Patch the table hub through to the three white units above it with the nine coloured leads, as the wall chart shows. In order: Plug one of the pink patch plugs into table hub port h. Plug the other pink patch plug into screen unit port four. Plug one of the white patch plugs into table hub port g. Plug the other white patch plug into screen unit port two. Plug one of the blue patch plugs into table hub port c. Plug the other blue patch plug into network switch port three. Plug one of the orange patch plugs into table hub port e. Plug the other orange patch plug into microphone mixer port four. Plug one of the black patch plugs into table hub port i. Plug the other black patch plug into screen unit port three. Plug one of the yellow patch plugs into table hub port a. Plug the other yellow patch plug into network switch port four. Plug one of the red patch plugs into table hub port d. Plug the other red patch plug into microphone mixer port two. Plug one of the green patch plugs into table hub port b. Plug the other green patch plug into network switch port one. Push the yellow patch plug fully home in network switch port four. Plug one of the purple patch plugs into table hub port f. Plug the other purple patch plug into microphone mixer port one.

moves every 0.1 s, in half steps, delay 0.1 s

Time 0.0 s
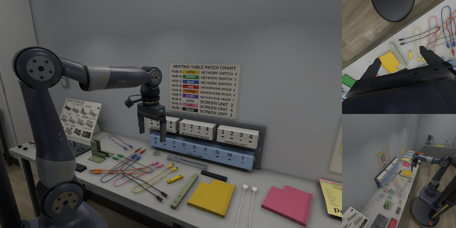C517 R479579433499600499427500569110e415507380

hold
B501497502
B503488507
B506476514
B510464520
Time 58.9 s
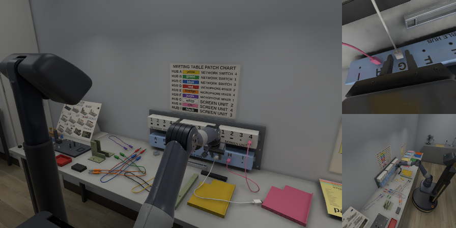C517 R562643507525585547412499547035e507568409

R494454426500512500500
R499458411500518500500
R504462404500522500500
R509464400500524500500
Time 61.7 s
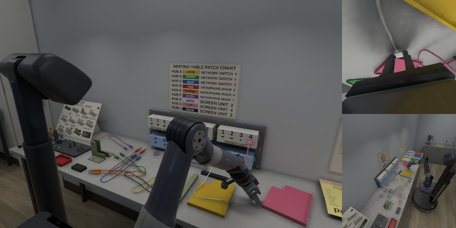C517 R591657434552585509482500598027e510556385

hold
R499500498
R499500498500500500473
hold
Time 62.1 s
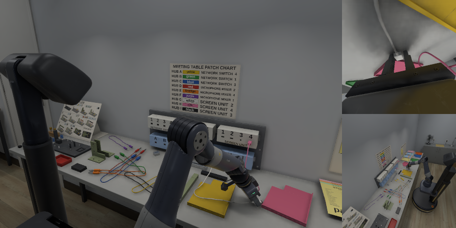C517 R591658434552585509482500598027e510556385

hold
hold
hold
hold
R494470499500498500500
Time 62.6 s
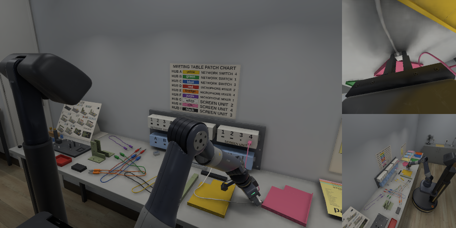C517 R591658434552585509482500598020e510556385

R492438498
R488420500502496499500
R484414505500492500500
R474410516500488500500
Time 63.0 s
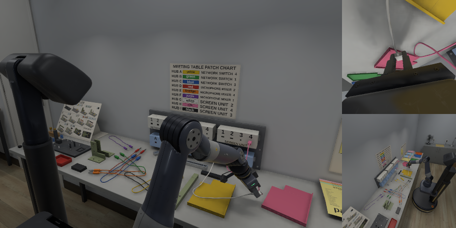C517 R589642435552585512478500598020e502551379

R464410529500482500500
R449422543500470500500
R439440557500462500500
R447452575500458500500
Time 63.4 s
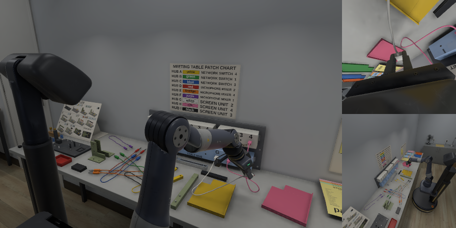C517 R580627442549585520462500592020e496548375

R461458590500456500500
R475466600500456500500
R482468603500456500500
R486470603500456500500
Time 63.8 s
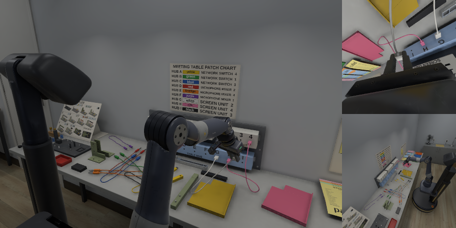C517 R572618463540585535434501575020e495549378

R488470602500456500500
R492476594500462500500
R499480585503470501500
R509490567503482501500
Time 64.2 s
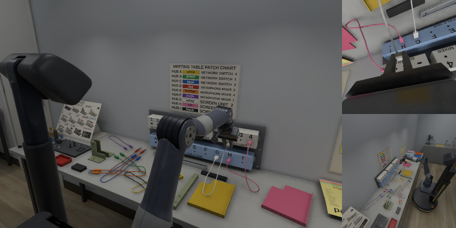C517 R570613484528585544414501552020e502555390

R514498550
R511502526
R504498507
hold
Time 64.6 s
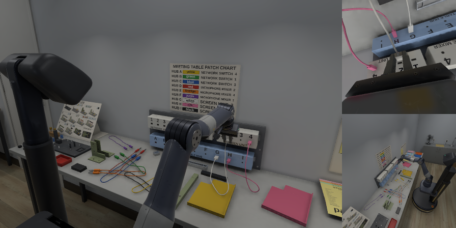C517 R573612494525585547412500547020e507561398

hold
R499502494507500496500
R497502492513498494500
R497500492511498495500
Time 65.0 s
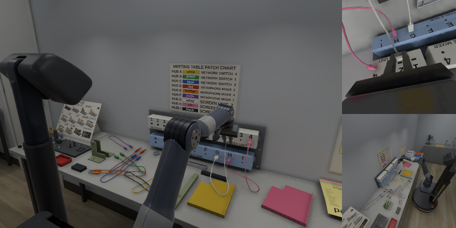C517 R572613493527582551412500547020e506559396

hold
hold
hold
hold
R507496503
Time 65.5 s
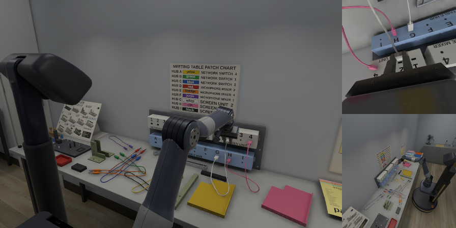C517 R572613493527581553411500546020e505558395

R511494507500502500500
R515494509
R512494509
R510498508
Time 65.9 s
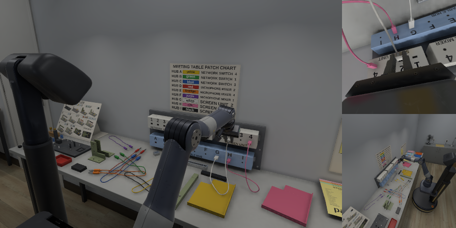C517 R575612495528581552412500547020e508560397

R506500506
R505500504
R505500504
R504500507
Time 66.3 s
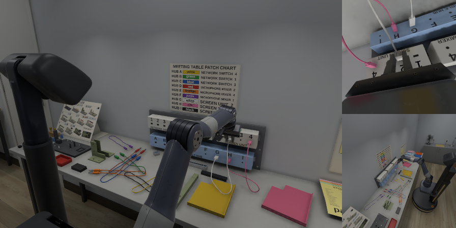C517 R577612497528581552412500547020e509562399

R504498507
R506498510
R508498516
R510498520
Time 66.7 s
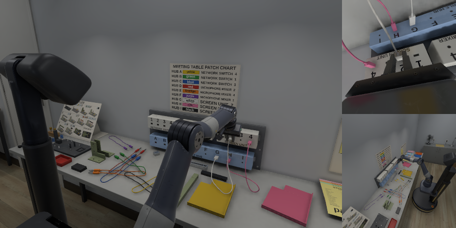C517 R577612498527582551412500547020e510563401

R512498523
R511500521
hold
hold
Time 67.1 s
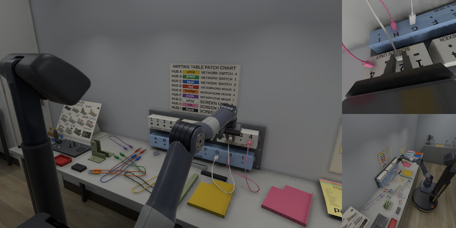C517 R578612499527582550412500547020e511565402

R503500508
R499500498
R497500495
hold
R498498497
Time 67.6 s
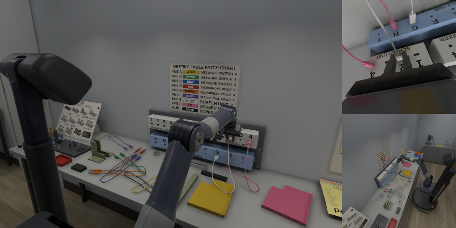C517 R578612499528581552412500547020e510563401

hold
hold
R499498498
R500498500500500500515
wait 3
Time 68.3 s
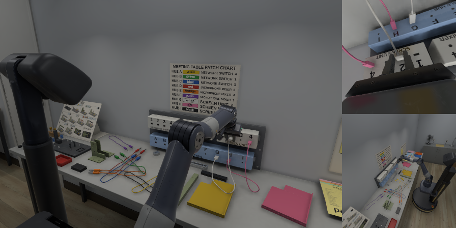C517 R578612499528581552412500547030e510563401

R497494495
R489476483
R480460468
R458464448
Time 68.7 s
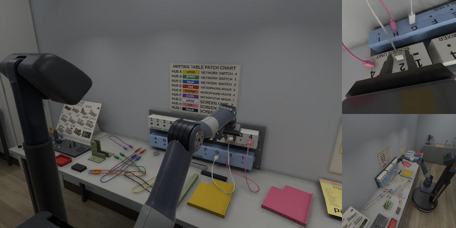C517 R577611498528581552412500547035e509562399

R441480438
R436490446
R444498462
R467500481
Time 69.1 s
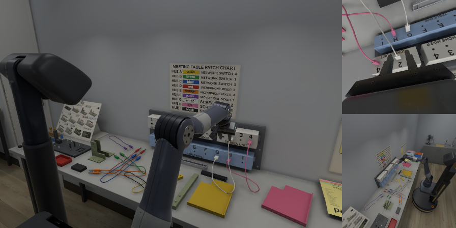C517 R564605486528580553412500547035e497552385

hold
hold
hold
hold
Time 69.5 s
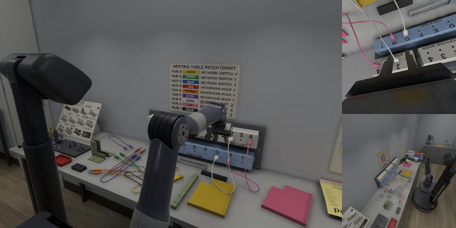C517 R562606484528581552412500547035e496551385

hold
B500503500
B500513500
B499527500
B499540500
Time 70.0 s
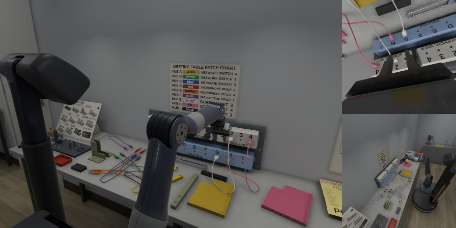C517 R559606486528581552412500547035e495551386

B499550500
B499556500
B498560500
B498561500
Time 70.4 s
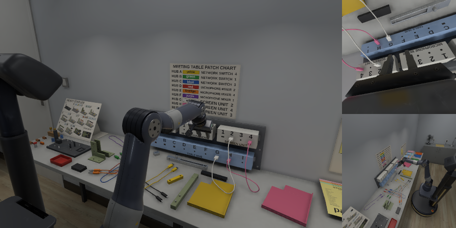C517 R539606496528581552412500547035e476551395

B498558500
B499551500
B499542500
B500529501
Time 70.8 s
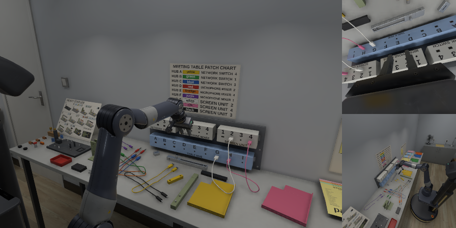C517 R516606507528581552412500547035e453551406

B500515501
hold
hold
hold
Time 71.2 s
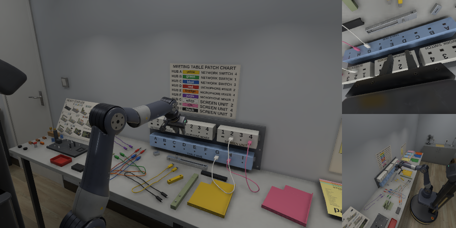C517 R512606509528581552412500547035e446551410

hold
hold
hold
R469512507500500500496
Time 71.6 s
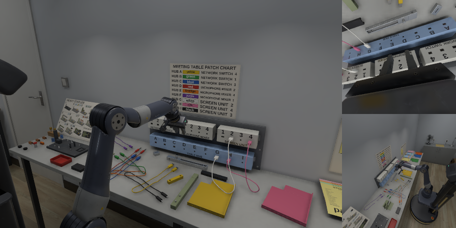C517 R511606509528581552412500547035e446551410

R438524517498498501500
R419532524
R411536527497498502500
R406536527
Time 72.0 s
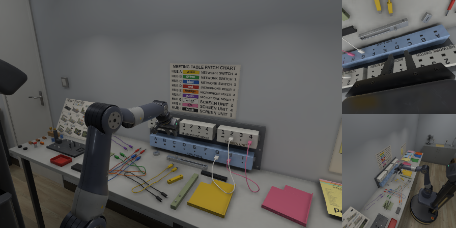C517 R498611514527581552411500546031e443550410

R406536527498498501500
R407536529497498502500
R406538530
R409540528499498503500
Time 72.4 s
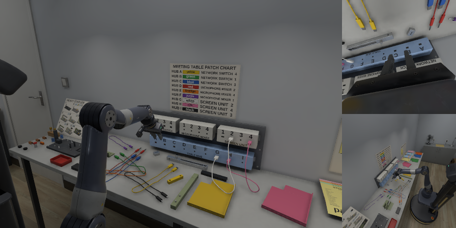C517 R477619521526583550411501545031e437550412

R411544524499496503500
R420548523497496502500
R427554522
R434558519498498501500
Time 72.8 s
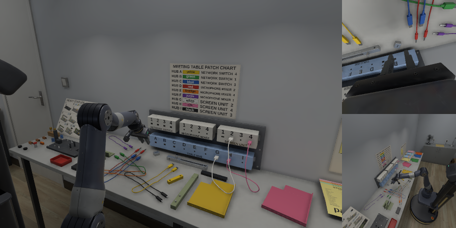C517 R459630526524584549410500544031e433552418

R444558516
R458554512499498503500
R469544507
R483524503
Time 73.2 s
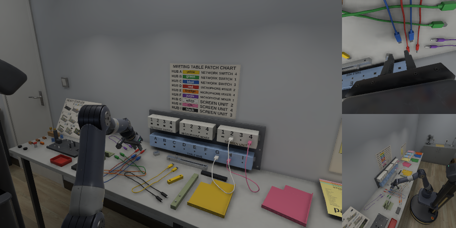C517 R447643530523585548410500543031e429556426

R496506500500500500500
hold
hold
hold
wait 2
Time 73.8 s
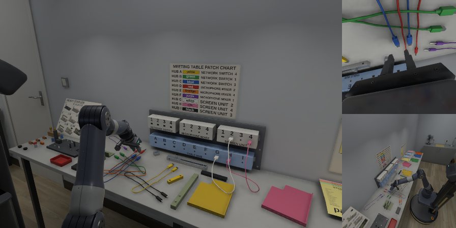C517 R446644530523585548410500543031e429556427

R503498498
hold
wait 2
R502524499500498500493
R503548501500494500500
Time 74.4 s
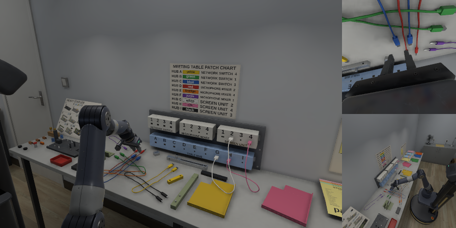C517 R446645530523585548409500543031e429557427

R504552500500494500500
R503544498
R502534499
R502524499
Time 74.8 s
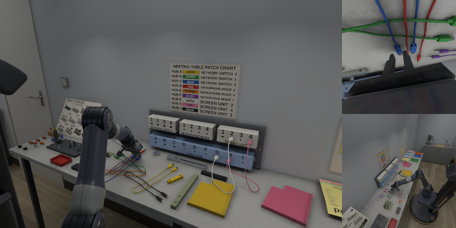C517 R447656531521585548408500540024e430560432

R501510497
hold
hold
R499500498500498500476
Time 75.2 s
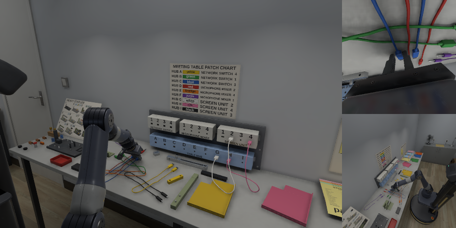C517 R447658531521585549408500540024e430560432

hold
hold
hold
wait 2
R501470494
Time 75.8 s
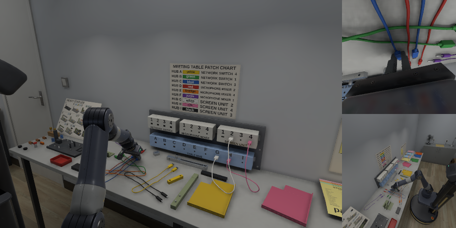C517 R447658531521585549408500539015e430560432

R499438491
R496414490500502500500
R496404493
R496390498
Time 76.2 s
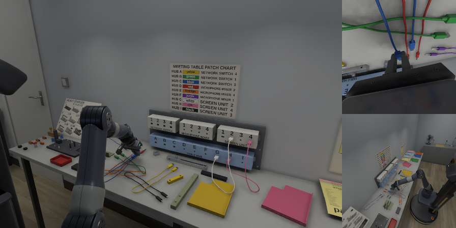C517 R446644529521585548408500540015e429555424

R494380499
R490374495502500499500
R485374488504500500500
R480376479506500499500
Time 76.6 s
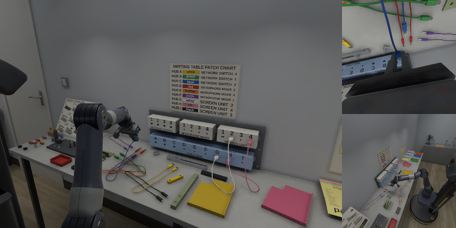C517 R445622529521585549408500540015e428552418

R476380472507498496500
R472382466507498496500
R469384461508498498500
R466388455510496496500
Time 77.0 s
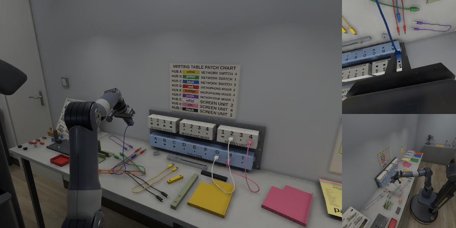C517 R438592523523581554408500539015e426547405

R463390452511496495500
R461392451514494496500
R457396454516492495500
R459408457516492495500
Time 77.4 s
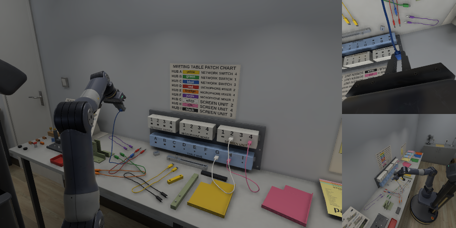C517 R431571514523576561407500536015e425545396

R465422465514492496500
R467430469516492495500
R464432468517492494500
R461434468518490496500
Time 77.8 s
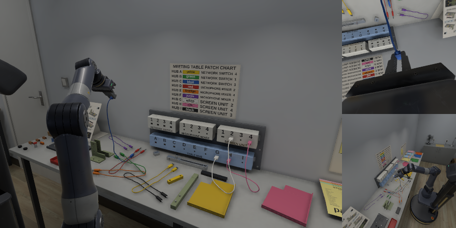C517 R422553506522567571405500530015e425544388

R461434468521488496500
R459434469523486495500
R458434470525486494500
R458432477526486496500
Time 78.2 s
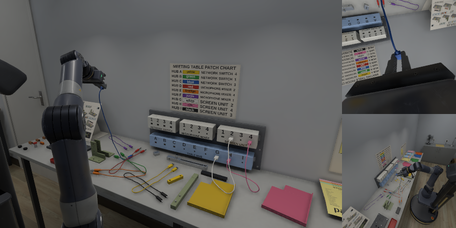C517 R413538499518555582402500522015e427544380

R462428484527486498500
R467426497527486498500
R474426507527488498500
R478430521524490497500
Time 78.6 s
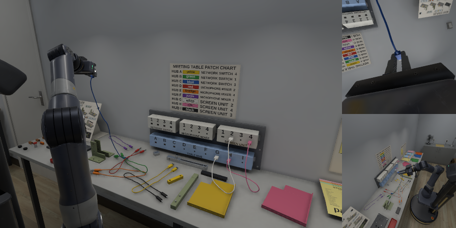C517 R404521497510535593401500510015e428544376

R486430530522492498500
R491434539523492500500
R490440544523492500500
R492456552523492500500
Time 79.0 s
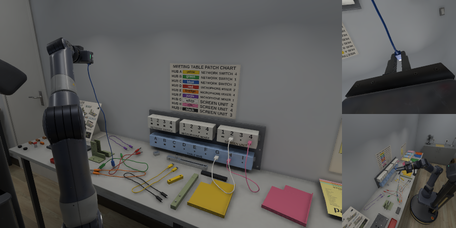C517 R401508503504520598400500504015e426544381

R490474560523490500500
R491502562521490499500
R495526560514492501500
R510544550
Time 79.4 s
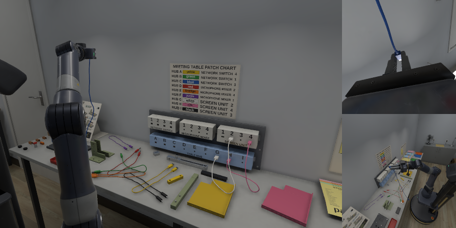C517 R398503517497503600400500497015e423545390

R528560537497500499500
R555576520484508501500
R578592508472514501500
R588598502468518501500
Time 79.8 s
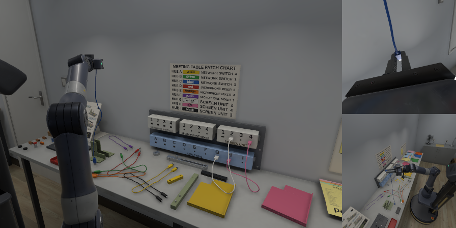C517 R404516524498506600400500498015e424545390

R590602501465518500500
R590602501466518502500
R589602499467518504500
R586602499467518504500
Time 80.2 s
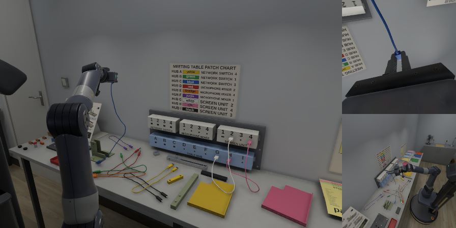C517 R426541525512533594401500513015e426545389

R584600500468518506500
R584600500471516506500
R583600498473516505500
R582600499474516507500
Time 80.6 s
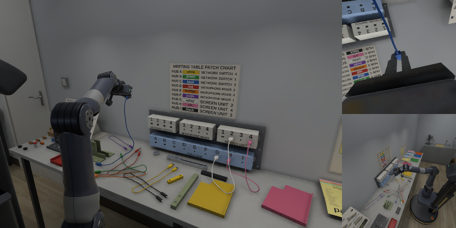C517 R444563525521554581403500525015e427545394

R581602497475514509500
R581602497475514509500
R578602497476514507500
R576602498476514507500
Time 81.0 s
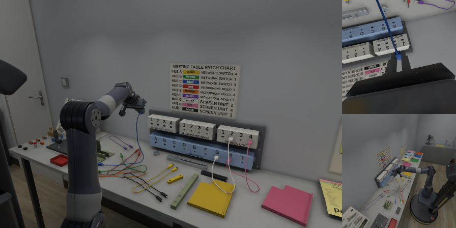C517 R459583524525568569406500534015e430546401

R576602498479512508500
R573602500482510509500
R567602501484510508500
R559600504487508506500
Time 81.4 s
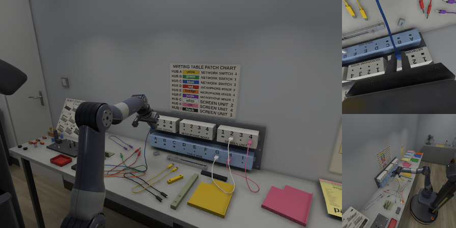C517 R478609524525581553410500543015e437551415

R551600506490506504500
R543598509
R536596513498502501500
R531580521
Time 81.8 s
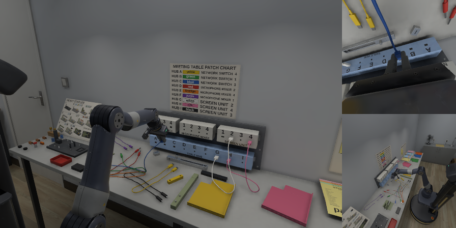C517 R488631526525585547412500547015e444557425

R528562530
R525542536
R522526536
R513510520
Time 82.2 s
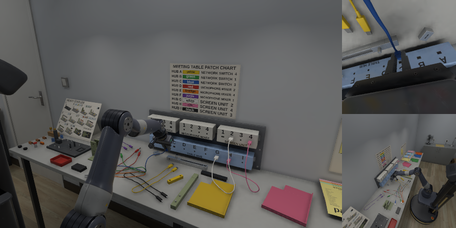C517 R494643532525585546412500547015e448563432

hold
hold
R499498498
hold
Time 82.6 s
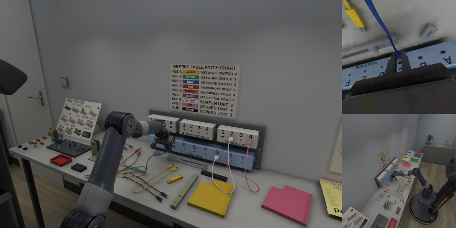C517 R495645535525585547412500547015e449565435

hold
hold
R499498498
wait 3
R508496502502500499500
R513494506503500498500
R517494508503500498500
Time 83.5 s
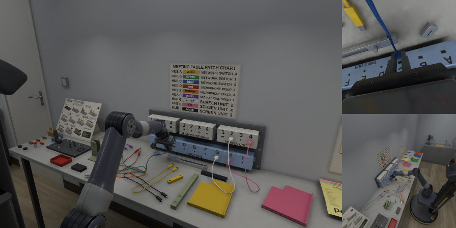C517 R497645536525584547412500547015e450566435

R516494507503500498500
R511498507
R507500507
R506502506
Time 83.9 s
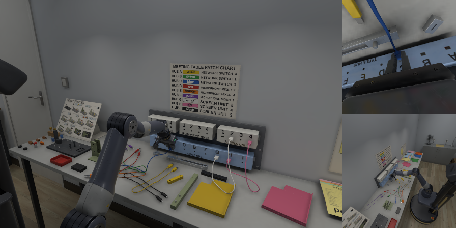C517 R499644538526583549412500547015e451567436

R506502506
R504498507
R504496507
R506498510
